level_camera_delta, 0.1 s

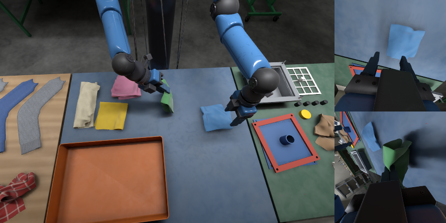R 29 577 342, 69 72 -1, -72 69 1, 6. L 303 573 224, 1 99 -11, -13 11 99, 60. Base. Camera 704, 5 92 39, 100 -6 0

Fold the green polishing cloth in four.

R500500500500500500494 L500500500 B500500500
